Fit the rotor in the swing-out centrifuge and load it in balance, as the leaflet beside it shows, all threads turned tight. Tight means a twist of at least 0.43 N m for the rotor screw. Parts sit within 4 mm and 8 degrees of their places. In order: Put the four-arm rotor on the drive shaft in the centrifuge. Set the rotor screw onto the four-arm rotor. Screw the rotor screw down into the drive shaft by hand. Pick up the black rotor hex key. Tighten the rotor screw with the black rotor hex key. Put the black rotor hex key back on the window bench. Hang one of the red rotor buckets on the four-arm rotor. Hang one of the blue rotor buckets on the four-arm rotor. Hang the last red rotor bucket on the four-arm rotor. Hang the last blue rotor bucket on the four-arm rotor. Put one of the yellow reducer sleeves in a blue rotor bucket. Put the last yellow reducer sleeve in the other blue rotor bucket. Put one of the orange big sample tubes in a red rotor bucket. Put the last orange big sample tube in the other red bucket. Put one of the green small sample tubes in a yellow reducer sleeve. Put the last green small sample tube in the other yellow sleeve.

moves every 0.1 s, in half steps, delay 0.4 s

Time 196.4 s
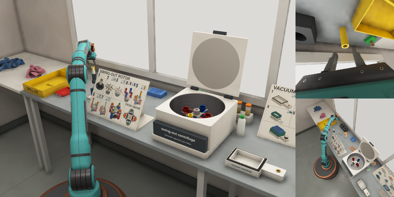C526 R380702844507581558401500511045

hold
R502494496
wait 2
R498508504
R498522514
R499536522
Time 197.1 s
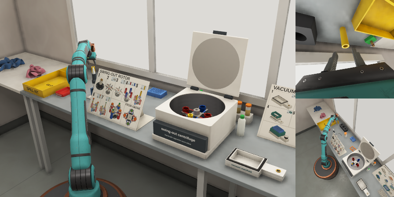C526 R380702844507581558401500511045

R499544528
R501540526
R501532522
R499518512
hold
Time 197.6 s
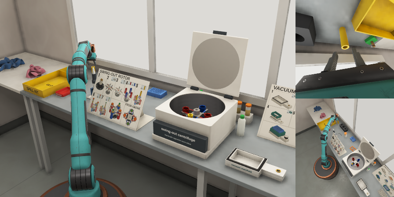C526 R380705846507581558401500511045

R500502500
hold
hold
hold
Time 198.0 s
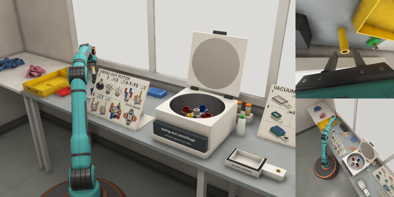C526 R380711850507581558401500511045

R500496498500500500460
R500496498500500500460
R500496498500500500460
R500496496500500500490
R500496496500500500490
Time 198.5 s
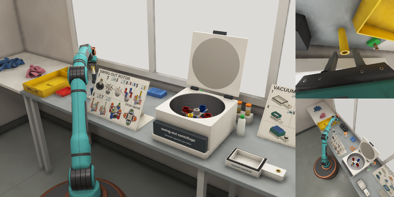C526 R380712850507581558401500511045

R500496496500500500490
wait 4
R500472498
R502446496500502500500
R509412489502504500500
R518386478502508500500
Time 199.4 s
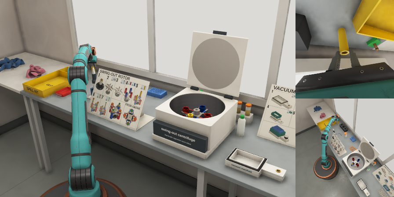C526 R380712850507581558401500511028

R539368455502510500500
R561362429500514500500
R585366402500516500500
R600378382500518500500
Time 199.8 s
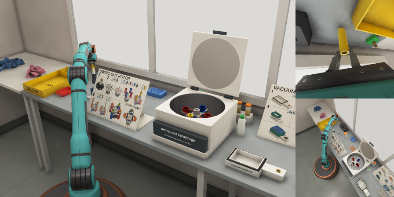C526 R380706850507581558401500512028

R611396367500518500500
R621410357500518500500
R625424353500518500500
R630436350499518498500
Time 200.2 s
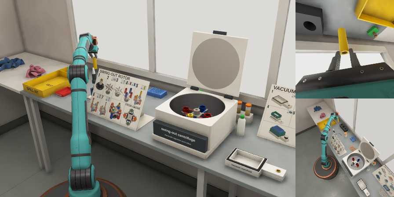C526 R390684839511581558402500520028

R631446348499518498500
R632452347497518499500
R633456345498518501500
R632462345498518501500
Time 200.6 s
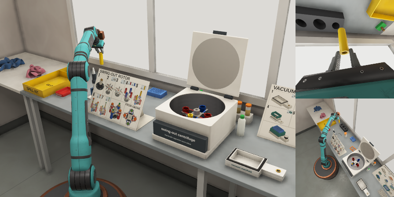C526 R408671818517581557404499529028

R634466344500518500500
R634470344499518498500
R636472344499518498500
R636474344499518498500
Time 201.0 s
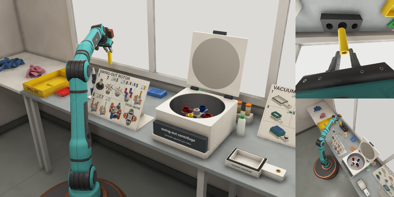C526 R427664798521581555407500537028

R637478345500518500500
R637480345500518500500
R637482344499518498500
R637484343499518498500
